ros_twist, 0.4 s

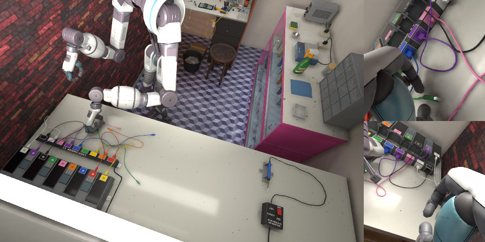R 548 -54 199, 0 -1 -100, 94 34 0, 2, tips 24 42 133, 27 75 135, 9 54 93. L 643 239 13, -3 28 -96, -97 -24 -4, 11, tips 25 -36 133, 26 -81 135, 9 -53 87. Base. Camera 647 985 1102, -37 -34 -86, -73 68 5

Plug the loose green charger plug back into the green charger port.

right_twist: {linear: {x: 0.000, y: 0.000, z: 0.000}, angular: {x: 0.00, y: 0.00, z: 0.00}}
right_gripper: {position: 0.002}
right_thumb: {thumb_x: 0.000, thumb_y: 0.000, thumb_z: 0.000}
right_index: {index_x: 0.000, index_y: 0.000, index_z: 0.000}
right_middle: {middle_x: 0.000, middle_y: 0.000, middle_z: 0.000}
left_twist: {linear: {x: 0.002, y: 0.003, z: 0.022}, angular: {x: -0.03, y: -0.01, z: -0.01}}
left_gripper: {position: 0.012}
left_thumb: {thumb_x: 0.000, thumb_y: 0.000, thumb_z: 0.000}
left_index: {index_x: 0.000, index_y: 0.000, index_z: 0.000}
left_middle: {middle_x: 0.000, middle_y: -0.001, middle_z: 0.008}
cmd_vel: {linear: {x: 0.000, y: 0.000}, angular: {z: 0.000}}
